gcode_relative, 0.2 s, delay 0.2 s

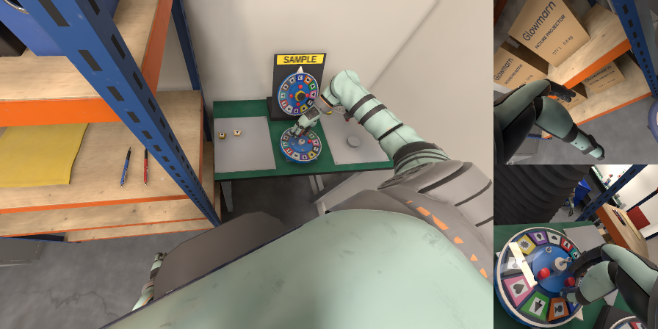R 375 -405 356, 0 -1 -100, -1 100 -1, 26, tips 13 20 104, 20 59 105, 6 59 105. L 177 243 81, 0 0 -100, -100 0 0, 81, tips 13 10 103, 18 -89 104, 3 -90 105. Base. Camera 101 -30 902, 39 -22 -89, -42 -91 4

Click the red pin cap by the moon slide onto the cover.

T1 G91 G1 X2.9 Y-6.7 Z6.2 A0.0 B0.0 C0.0 S26.2
